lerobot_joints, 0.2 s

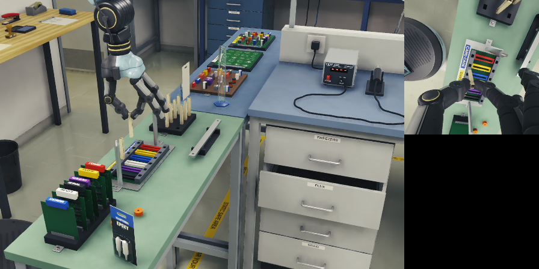R joints 12 25 -15 130 16 23 -12, 517 -215 888, 6 -4 -100, 88 -47 7, 1, tips 0 -13 175, 30 98 175, 0 11 178, -30 98 175. Torso joints 483. Camera 258 -1472 1470, 32 83 -46, 93 -36 0
{"j1.pos": 11.7, "j2.pos": 25.2, "j3.pos": -15.3, "j4.pos": 129.6, "j5.pos": 16.1, "j6.pos": 22.7, "j7.pos": -12.1, "grip.pos": 0, "thumb_x.pos": 0.0, "thumb_y.pos": -12.9, "thumb_z.pos": 175.4, "index_x.pos": 30.3, "index_y.pos": 97.7, "index_z.pos": 175.4, "middle_x.pos": 0.0, "middle_y.pos": 11.0, "middle_z.pos": 178.2, "ring_x.pos": -30.3, "ring_y.pos": 97.7, "ring_z.pos": 175.4, "t1.pos": 482.9}

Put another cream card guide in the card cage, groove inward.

{"j1.pos": 12.2, "j2.pos": 26.9, "j3.pos": -17.3, "j4.pos": 130.5, "j5.pos": 19.4, "j6.pos": 20.8, "j7.pos": -6.5, "grip.pos": 0, "thumb_x.pos": 0.0, "thumb_y.pos": 16.6, "thumb_z.pos": 158.7, "index_x.pos": 30.3, "index_y.pos": 95.9, "index_z.pos": 175.3, "middle_x.pos": 0.0, "middle_y.pos": -35.0, "middle_z.pos": 147.2, "ring_x.pos": -30.3, "ring_y.pos": 95.9, "ring_z.pos": 175.3, "t1.pos": 482.9}
